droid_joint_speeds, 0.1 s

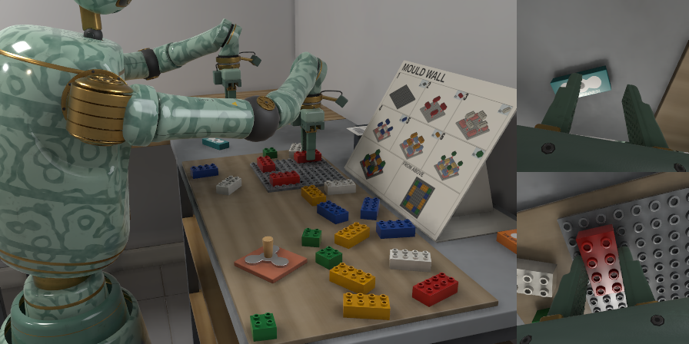R joints 91 -7 -59 49 104 -130 103, 625 16 40, -1 0 -100, -13 -99 0, 30. L joints 93 55 -63 109 140 -137 -84, 509 283 111, 0 -1 -100, -14 -99 1, 41. Torso joints 186. Base. Camera 64 -1149 459, 32 88 -34, 93 -35 -3

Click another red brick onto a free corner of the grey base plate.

[-0.01, 0.02, -0.01, 0.07, 0.04, -0.03, 0.07, 1.00, 0.00, 0.01, 0.00, 0.01, 0.00, 0.00, 0.00, 0.62, 0.000, 0.000, 0.000, 0.00]
